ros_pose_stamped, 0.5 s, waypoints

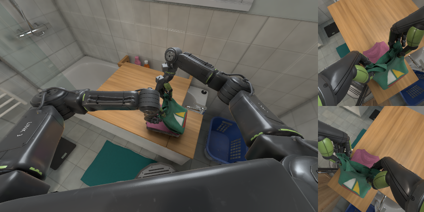R 467 -118 940, -55 -34 -76, 26 80 -55, 5, tips 17 38 123, 21 58 125, 4 58 125, -13 53 122, -28 55 109. L 369 -67 942, -4 -61 -79, -53 -66 54, 3, tips 13 -38 123, 21 -56 125, 4 -57 124, -13 -51 122, -28 -53 109. Base. Head -8 55. Camera 96 -11 1424, 56 -8 -82, -14 -99 0
right_pose: {position: {x: 0.4668, y: -0.1182, z: 0.9402}, orientation: {x: -0.208, y: -0.915, z: 0.241, w: 0.248}}
right_gripper: {position: 0.0052}
right_thumb: {thumb_x: 0.0171, thumb_y: 0.0378, thumb_z: 0.1232}
right_index: {index_x: 0.0206, index_y: 0.0581, index_z: 0.1252}
right_middle: {middle_x: 0.0042, middle_y: 0.0578, middle_z: 0.1249}
right_ring: {ring_x: -0.0130, ring_y: 0.0530, ring_z: 0.1216}
right_little: {little_x: -0.0279, little_y: 0.0546, little_z: 0.1093}
left_pose: {position: {x: 0.3687, y: -0.0672, z: 0.9416}, orientation: {x: 0.907, y: -0.267, z: 0.072, w: 0.318}}
left_gripper: {position: 0.0032}
left_thumb: {thumb_x: 0.0135, thumb_y: -0.0382, thumb_z: 0.1231}
left_index: {index_x: 0.0212, index_y: -0.0556, index_z: 0.1253}
left_middle: {middle_x: 0.0036, middle_y: -0.0573, middle_z: 0.1245}
left_ring: {ring_x: -0.0129, ring_y: -0.0509, ring_z: 0.1219}
left_little: {little_x: -0.0276, little_y: -0.0526, little_z: 0.1092}
base: {forward: 0.0000, left: 0.0000, turn_left: 0.000}
head: {pan: -0.140, tilt: 0.961}

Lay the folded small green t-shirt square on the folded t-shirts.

right_pose: {position: {x: 0.4815, y: -0.0845, z: 0.9006}, orientation: {x: -0.218, y: -0.899, z: 0.285, w: 0.249}}
right_gripper: {position: 0.0000}
right_thumb: {thumb_x: 0.0168, thumb_y: 0.0515, thumb_z: 0.1179}
right_index: {index_x: 0.0202, index_y: 0.0481, index_z: 0.1217}
right_middle: {middle_x: 0.0044, middle_y: 0.0544, middle_z: 0.1236}
right_ring: {ring_x: -0.0130, ring_y: 0.0528, ring_z: 0.1215}
right_little: {little_x: -0.0279, little_y: 0.0536, little_z: 0.1093}
left_pose: {position: {x: 0.3838, y: -0.0336, z: 0.9014}, orientation: {x: 0.903, y: -0.223, z: 0.067, w: 0.362}}
left_gripper: {position: 0.0000}
left_thumb: {thumb_x: 0.0166, thumb_y: -0.0522, thumb_z: 0.1180}
left_index: {index_x: 0.0207, index_y: -0.0465, index_z: 0.1224}
left_middle: {middle_x: 0.0041, middle_y: -0.0544, middle_z: 0.1232}
left_ring: {ring_x: -0.0129, ring_y: -0.0508, ring_z: 0.1219}
left_little: {little_x: -0.0275, little_y: -0.0526, little_z: 0.1092}
base: {forward: 0.0001, left: 0.0001, turn_left: 0.000}
